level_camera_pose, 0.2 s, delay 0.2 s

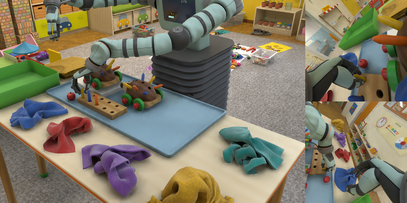R -384 343 1187, 1 100 0, -2 0 -100, 32, tips 13 17 105, 20 61 105, 5 62 106. L -290 551 1117, -1 100 -1, 100 1 6, 10, tips 13 -29 105, 20 -52 105, 6 -52 105. Base. Camera 609, 0 47 88, 100 1 0
R404586547501600500498500400032t500500500i500500500m500500500 L427638529499600499600501506010t500500500i500500500m500500500 B500500500

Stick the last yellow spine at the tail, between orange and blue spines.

Ri500499500 L427638529499600499600501506000t500493498i500502500m500503499
